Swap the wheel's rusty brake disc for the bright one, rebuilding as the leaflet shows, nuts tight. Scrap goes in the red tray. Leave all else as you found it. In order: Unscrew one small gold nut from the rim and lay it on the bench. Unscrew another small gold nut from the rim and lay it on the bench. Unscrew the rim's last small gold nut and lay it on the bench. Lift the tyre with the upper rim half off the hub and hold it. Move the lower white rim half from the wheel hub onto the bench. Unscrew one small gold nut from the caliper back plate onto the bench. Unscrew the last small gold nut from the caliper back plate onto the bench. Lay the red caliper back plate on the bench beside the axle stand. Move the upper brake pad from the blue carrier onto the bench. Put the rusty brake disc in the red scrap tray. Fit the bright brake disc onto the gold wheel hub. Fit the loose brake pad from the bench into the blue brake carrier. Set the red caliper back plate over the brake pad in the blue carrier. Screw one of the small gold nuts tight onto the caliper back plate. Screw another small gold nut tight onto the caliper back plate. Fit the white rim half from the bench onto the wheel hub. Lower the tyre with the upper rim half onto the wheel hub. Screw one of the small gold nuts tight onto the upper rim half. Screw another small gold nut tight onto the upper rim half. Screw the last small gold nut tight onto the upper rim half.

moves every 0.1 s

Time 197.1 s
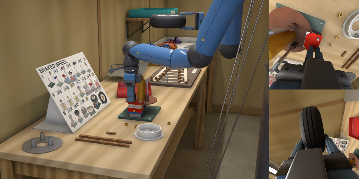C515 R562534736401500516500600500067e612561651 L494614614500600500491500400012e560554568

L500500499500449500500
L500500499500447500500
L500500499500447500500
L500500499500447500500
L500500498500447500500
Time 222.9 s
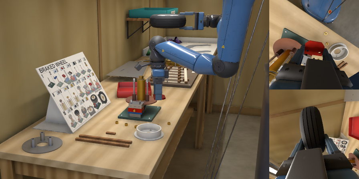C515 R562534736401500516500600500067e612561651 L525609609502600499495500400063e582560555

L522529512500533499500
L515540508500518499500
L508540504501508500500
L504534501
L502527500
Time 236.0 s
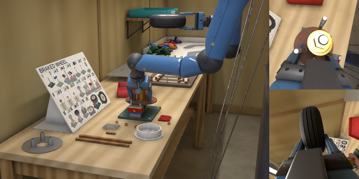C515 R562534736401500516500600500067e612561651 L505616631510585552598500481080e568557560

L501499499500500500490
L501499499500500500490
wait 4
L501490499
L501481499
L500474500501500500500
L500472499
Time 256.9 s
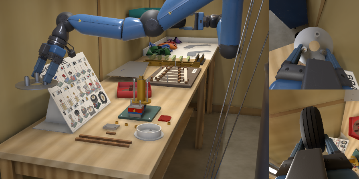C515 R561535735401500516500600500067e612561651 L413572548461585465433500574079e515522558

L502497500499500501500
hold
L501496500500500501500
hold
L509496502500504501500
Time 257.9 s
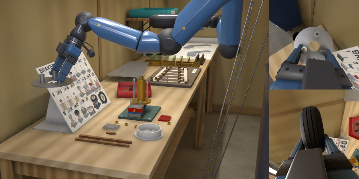C515 R561535735401500516500600500067e612561651 L428572556453585477456500590079e533541557

L544498527499522501500
L543498529499522500500
L543498530500521500500
L542498531500520500500
L540498532500525501500
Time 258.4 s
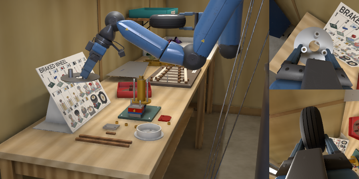C515 R561535735401500516500600500067e612561651 L451572571447585497494500600079e554553557

L540498533500531501500
R502496499 L539497533500533500500
L537497533500533500500
L536498534500533501500
L535498535500532501500
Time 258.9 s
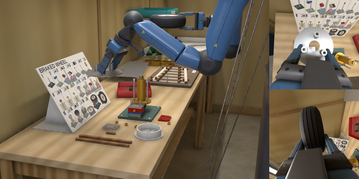C515 R562535735401500516500600500067e612561651 L472571589455585527553501585079e567558554

L534498536500531500500
L534498537501530500500
L533498538501529500500
L533498539501529500500
L532497540501529500500
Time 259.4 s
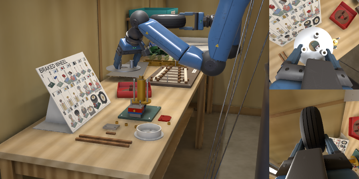C515 R562535736401500516500600500067e612561651 L490572610477585547590501544079e570558556

L531498539501528500500
L529502537501528500500
L525507534501529500500
L519514526501524500500
L513518517501517500500
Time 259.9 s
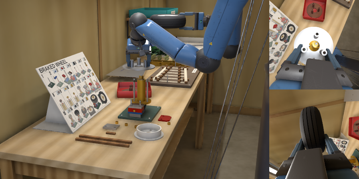C515 R562535736401500516500600500067e612561651 L504576629503585552600500493079e566557561

L507518508501511500500
L503514503501507500500
L502508499500504500500
hold
hold
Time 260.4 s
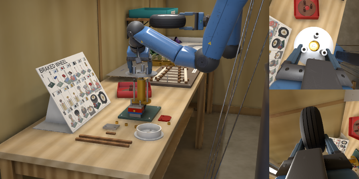C515 R562535736401500516500600500067e612561651 L505583631510586551598500481079e566557562

hold
L500497499502500500500
hold
hold
hold
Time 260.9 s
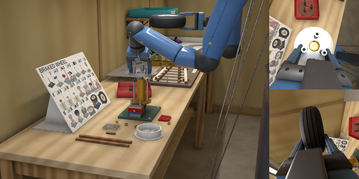C515 R562535736401500516500600500067e612561651 L505583631510585552598501481079e566557562

L502503499
L502507499502500499500
L502508498
L501506498501500500500
L501505499
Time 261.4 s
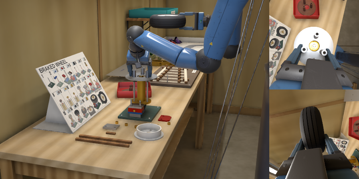C515 R562535736401500516500600500067e612561651 L505588631510584553598500481079e567557561

L501504499
L501503499
L501502499
L501502499
L501502498
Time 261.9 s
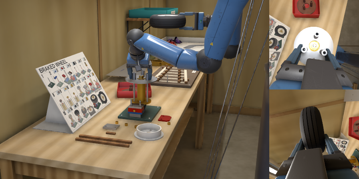C515 R562535736401500516500600500067e612561651 L505591631510584552598500481079e567557561

L501501498
hold
L501497499
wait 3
L501499499
L501502499
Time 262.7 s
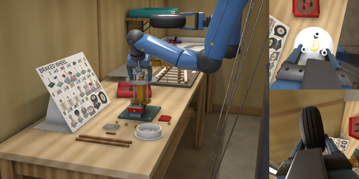C515 R562535736401500516500600500067e612561651 L506591631510584553598500481079e568557561

L501503499
L501502498
L501500498
hold
hold
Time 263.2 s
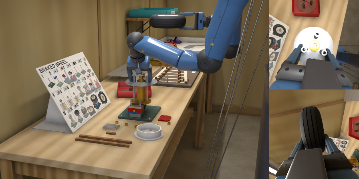C515 R562535736401500516500600500067e612561651 L506593631510584553598500481079e568558561

L501506499
L501514499
L501520499
L501521499
L501522498
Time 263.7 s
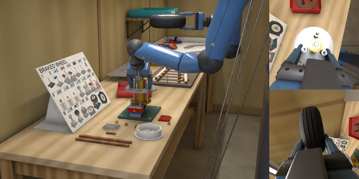C515 R562535736401500516500600500067e612561651 L505602631510584553598500481079e569558560

L501521498
L501521498
L501519499
L501514499
L501509499
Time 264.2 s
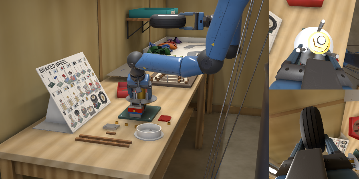C515 R562535736401500516500600500067e612561651 L506615631510584553598500481079e569558560

L501503499
hold
hold
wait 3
L501500499500500500513
hold
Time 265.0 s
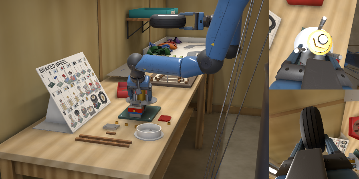C515 R562535736401500516500600500067e612561651 L506616631510585552598500481079e569558560

hold
hold
hold
hold
hold
hold
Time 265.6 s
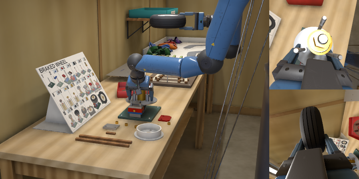C515 R562535736401500516500600500067e612561651 L506616631510584552598500481092e569558560

L499492494
L498484489
L498479487
L497478486500500500482
L492481482497501501500
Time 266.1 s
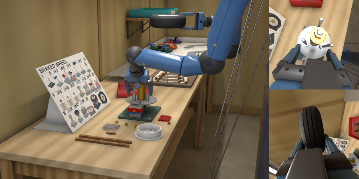C515 R562535736401500516500600500067e612561651 L504607625510585552598500481092e570558558

L486486478493502501500
L478492471490502502500
L471497463488502503500
L467501458487502503500
L466504456486503503500
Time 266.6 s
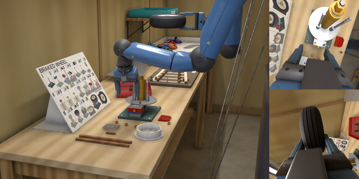C515 R562535736401500516500600500067e612561651 L489605607508594533597500477074e561556559

L466509455484503504500
L467515456482503504500
L472522463484503504500
L478527471488503504500
L486529481491502504500
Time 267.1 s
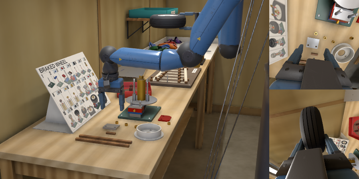C515 R562535736401500516500600500067e612561651 L474616587503600507596500471074e550551560

L492527489493501503500
L497522494495501502500
L500516497497501501500
L500508499
hold
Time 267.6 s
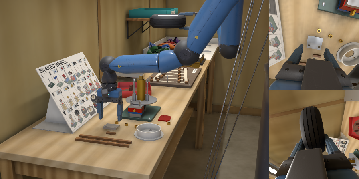C515 R562535736401500516500600500067e612561651 L472625585501600500595499470074e547549562

L501499500500500501500
hold
hold
hold
L500507499
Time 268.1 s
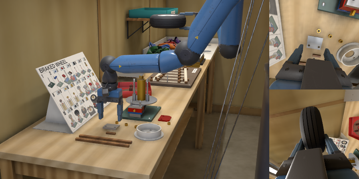C515 R562535736401500516500600500067e612561651 L472625585500600500595500470074e547550562

L501514499
L501517500
L501516500
L501513499
L500509499
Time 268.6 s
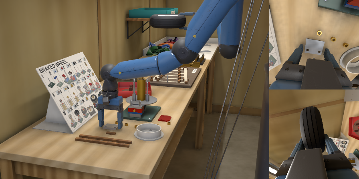C515 R562535736401500516500600500067e612561651 L473634585500600500595500470074e545548562

L500504499
hold
hold
L501500500500500500460
L501500500500500500460
L500499499500500500460
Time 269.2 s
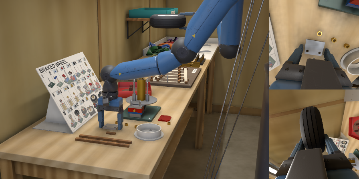C515 R562535736401500516500600500067e612561651 L473634585500600500595500470074e544548563

hold
L501499499500500500460
L501499499500500500490
L501499500500500500490
L500499500500500500490
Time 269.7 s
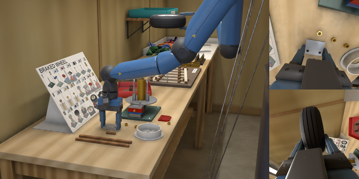C515 R562535735401500516500600500067e612561651 L473634585500600500595500470060e545548563

hold
hold
L501500499
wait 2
L501491499
L501482499
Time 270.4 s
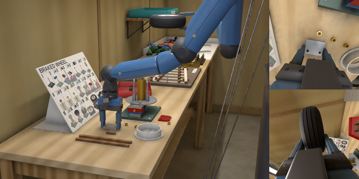C515 R562535736401500516500600500067e612561651 L473633585500600500595500470060e545548562

L501474501501500500500
L504469503
L508464507501500500500
L512462512502500499500
L519464519
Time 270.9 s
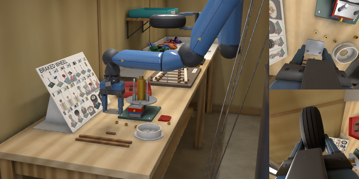C515 R562535735401500516500600500067e612561651 L476616589500600502595500470060e551552561

L524468525502499499500
L528475529
L530482531502500499500
L528488529502500499500
L526493526502500499500
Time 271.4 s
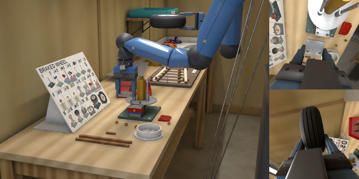C515 R562535736401500516500600500067e612561651 L490603604501600505596500471060e560555564

L521495522
L518497518501500499500
L513499513
L509500509501499500500
L505499504
